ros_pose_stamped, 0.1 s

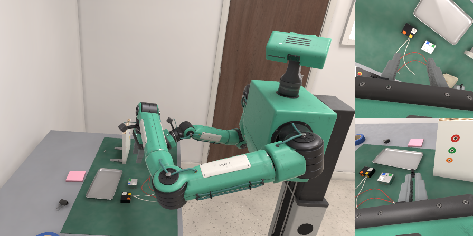R 555 -271 124, 87 31 -37, 36 -93 5, 6. L 593 -48 213, 17 -1 -99, 35 -94 7, 52. Base. Camera 490 972 872, -4 -91 -42, -100 1 8
right_pose: {position: {x: 0.5545, y: -0.2706, z: 0.1244}, orientation: {x: -0.812, y: -0.166, z: -0.554, w: 0.080}}
right_gripper: {position: 0.0063}
left_pose: {position: {x: 0.5935, y: -0.0478, z: 0.2135}, orientation: {x: 0.980, y: 0.178, z: 0.083, w: 0.022}}
left_gripper: {position: 0.0520}
base: {forward: 0.0000, left: 0.0000, turn_left: 0.000}

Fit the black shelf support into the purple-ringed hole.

right_pose: {position: {x: 0.5648, y: -0.3240, z: 0.1187}, orientation: {x: -0.834, y: -0.108, z: -0.538, w: 0.051}}
right_gripper: {position: 0.0003}
left_pose: {position: {x: 0.5878, y: -0.0132, z: 0.2203}, orientation: {x: 0.985, y: 0.112, z: 0.124, w: 0.035}}
base: {forward: -0.0001, left: 0.0001, turn_left: 0.000}
